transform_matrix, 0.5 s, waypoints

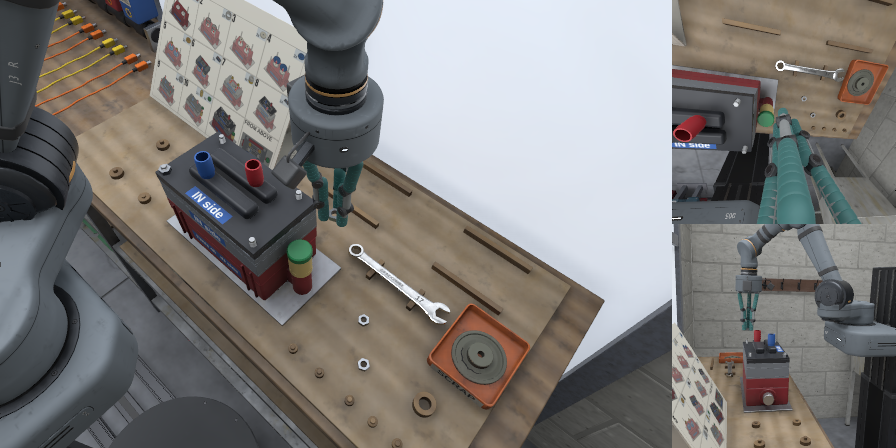R 447 -127 1071, 1 -1 -100, 77 -64 1, 15. Base. Camera 155 -365 1560, 46 37 -81, 65 -76 2
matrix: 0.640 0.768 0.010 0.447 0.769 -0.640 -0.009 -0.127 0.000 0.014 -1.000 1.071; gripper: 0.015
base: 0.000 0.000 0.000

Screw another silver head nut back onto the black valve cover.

matrix: -0.116 0.993 0.008 0.457 0.993 0.116 0.000 -0.049 -0.001 0.008 -1.000 1.097; gripper: 0.000
base: 0.000 0.000 -0.001
